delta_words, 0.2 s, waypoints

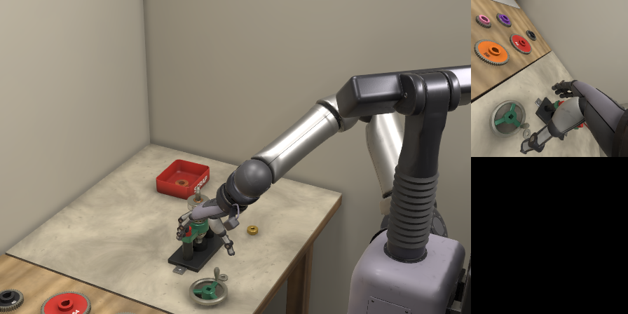R -51 882 1238, 0 100 1, -89 0 46, 81, tips 13 -19 99, 18 97 100, 3 97 101, -11 98 98. Base. Camera 1848, 1 48 88, 100 -1 0

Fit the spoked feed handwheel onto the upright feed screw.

R right 3 down 37 near 19 tipaway 0t500500500m500500500r500499500 B500500500
